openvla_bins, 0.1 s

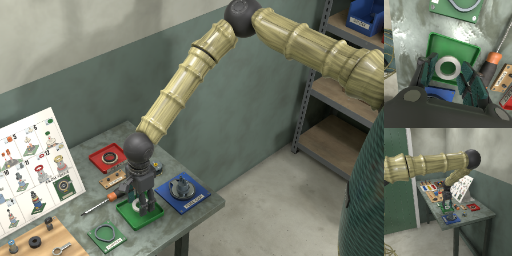R -159 232 1508, -4 76 64, -61 -53 59, 54. Camera 1201, 4 -76 -64

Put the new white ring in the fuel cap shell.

139 115 125 128 125 126 115
